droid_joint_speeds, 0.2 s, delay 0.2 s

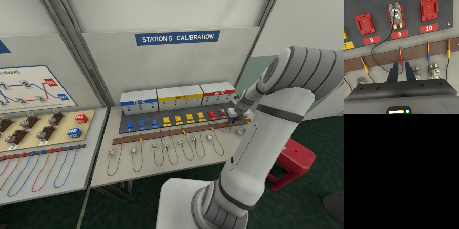R joints 23 25 112 4 38 -35, 523 -187 52, 9 1 -100, 16 -99 0, 19. Torso joints 405. Base. Head 5 46. Camera 3 157 637, 69 6 -72, 9 -100 0

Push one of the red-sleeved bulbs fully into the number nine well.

[-0.01, 0.09, 0.02, -0.01, -0.11, -0.03, 0.85, 0.000, 0.000, 0.000, 0.00, 0.00, 0.00]
